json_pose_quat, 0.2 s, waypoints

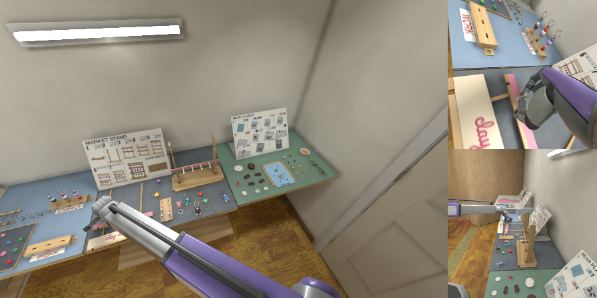R 443 762 20, -7 -6 -100, 51 86 -8, 0, tips 17 35 103, 20 57 102, 7 33 70, -7 29 65, -16 31 57. Base. Camera 54 176 876, 74 2 -67, 2 -100 0
{"arm": {"position": [0.443, 0.762, 0.020], "rotation": [0.026, -0.263, -0.964, 0.036], "gripper": 0.000, "thumb": [0.017, 0.035, 0.103], "index": [0.020, 0.057, 0.102], "middle": [0.007, 0.033, 0.070], "ring": [-0.007, 0.029, 0.065], "little": [-0.016, 0.031, 0.057]}, "base": [0.000, 0.000, 0.000]}

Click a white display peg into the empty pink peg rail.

{"arm": {"position": [0.444, 0.757, 0.044], "rotation": [0.027, -0.267, -0.963, 0.036], "gripper": 0.006, "thumb": [0.017, 0.029, 0.104], "index": [0.018, 0.065, 0.105], "middle": [0.007, 0.035, 0.079], "ring": [-0.008, 0.030, 0.072], "little": [-0.017, 0.031, 0.065]}}
